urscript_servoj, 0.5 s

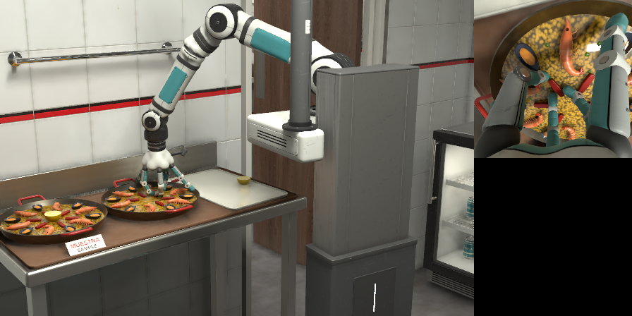R joints -36 60 86 -11 32 -83, 561 328 45, 9 -6 -99, -61 78 -11, 35, tips 0 -25 146, 105 -34 136, 16 21 146, -15 20 147, -105 -34 136. Torso joints 889. Base. Camera -1373 1090 705, 85 -46 -26, -48 -88 0
servoj([-0.6207, 1.0493, 1.4932, -0.1937, 0.5660, -1.4556])
rq_move(199)
set_thumb([0.000, -0.025, 0.146])
set_index([0.105, -0.034, 0.136])
set_middle([0.016, 0.021, 0.146])
set_ring([-0.015, 0.020, 0.147])
set_little([-0.105, -0.034, 0.136])
set_torso([0.889])
set_base([0.000, 0.000, 0.0000])

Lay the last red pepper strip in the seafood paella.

servoj([-0.6155, 1.0212, 1.5043, -0.1892, 0.5842, -1.4536])
rq_move(195)
set_thumb([0.000, -0.026, 0.146])
set_index([0.113, -0.036, 0.130])
set_middle([0.015, 0.022, 0.146])
set_ring([-0.015, 0.021, 0.147])
set_little([-0.113, -0.037, 0.130])
set_base([0.000, 0.000, 0.0001])
